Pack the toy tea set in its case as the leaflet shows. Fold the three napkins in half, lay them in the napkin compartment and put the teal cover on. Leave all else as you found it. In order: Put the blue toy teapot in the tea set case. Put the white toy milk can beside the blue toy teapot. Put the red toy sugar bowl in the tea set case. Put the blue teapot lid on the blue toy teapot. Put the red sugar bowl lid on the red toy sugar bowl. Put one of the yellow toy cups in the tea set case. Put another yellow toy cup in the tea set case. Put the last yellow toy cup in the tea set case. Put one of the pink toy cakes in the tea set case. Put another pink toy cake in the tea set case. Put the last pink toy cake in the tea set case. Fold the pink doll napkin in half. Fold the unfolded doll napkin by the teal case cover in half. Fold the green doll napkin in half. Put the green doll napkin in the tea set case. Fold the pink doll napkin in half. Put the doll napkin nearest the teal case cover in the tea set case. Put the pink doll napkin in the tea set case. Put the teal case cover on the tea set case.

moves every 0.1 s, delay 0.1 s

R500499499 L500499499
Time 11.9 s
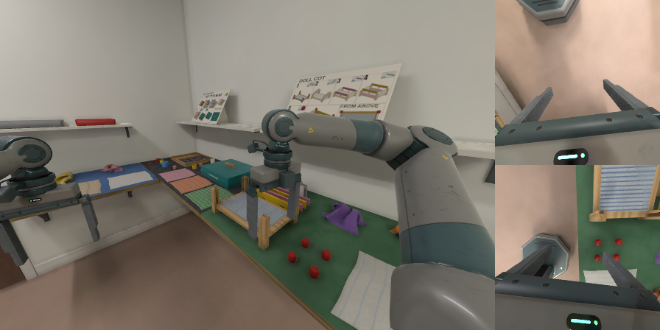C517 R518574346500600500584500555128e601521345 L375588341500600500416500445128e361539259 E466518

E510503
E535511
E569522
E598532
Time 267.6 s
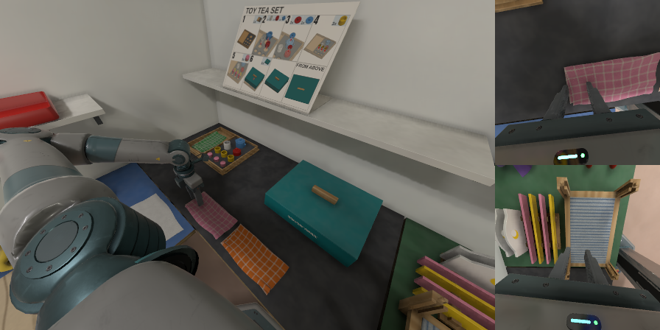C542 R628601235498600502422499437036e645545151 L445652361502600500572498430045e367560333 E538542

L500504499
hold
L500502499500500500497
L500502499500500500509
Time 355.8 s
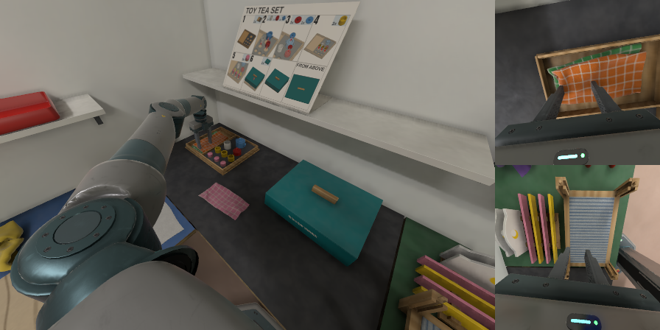C542 R627601235498600502422500438036e645548151 L436648462495600505569500572069e433563375 E538542

L497480490502507499500
L494478484504511499500
Re500500502 L492477481505513498500e445474480
L493480481505512498500
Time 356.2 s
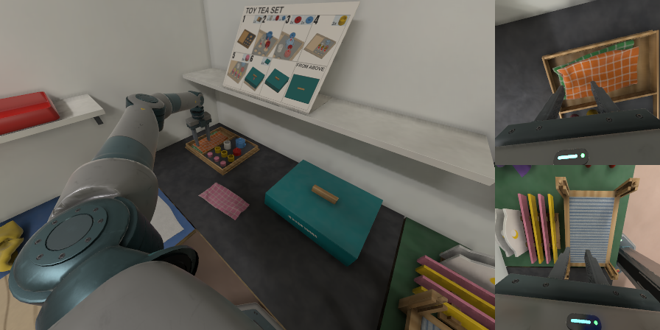C542 R627601235498600502422500438036e645548151 L434641459496600509575497566066e421556373 E538542

L496485485504510498500
L499491491502506499500
hold
hold
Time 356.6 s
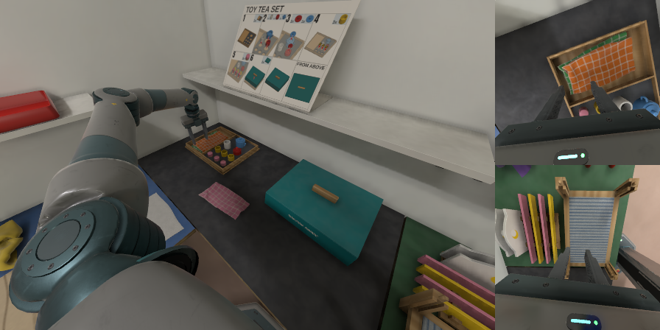C542 R627600235498600502422500438036e645547152 L433636455499599514582493557066e407549367 E538542

hold
hold
L501498492500504500497
L502497484499508501495
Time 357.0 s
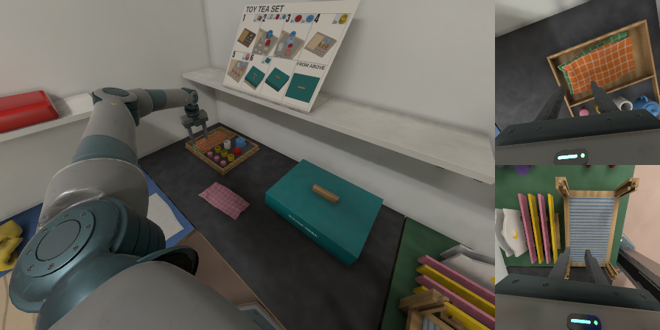C542 R627601235498600502422500438036e645547151 L433636454499599514583493556064e406549366 E538542

L504496474499513502500
L506495468498517502497
L506495464498519501500
L507495462498520501497
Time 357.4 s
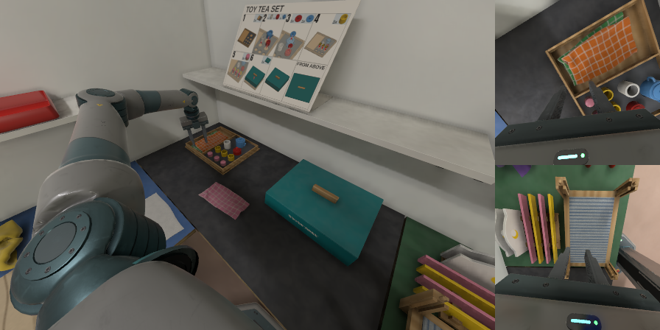C542 R627601235498600502422500438036e645547151 L435635446499599512591496542058e400549363 E538542

L507495461498520501500
L507495461497520501497
L507495462497520501500
L507495462497520501500
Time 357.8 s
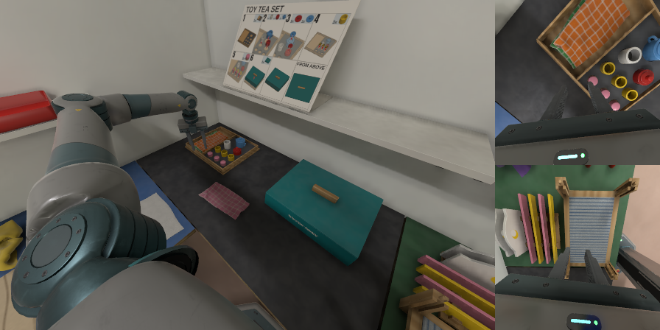C542 R627601235498600502422500438036e645547152 L437633432500599510598498518052e390550357 E538542

L508496461497520501500
L509497460497520501496
L513501458498520501500
L516505455498520501500
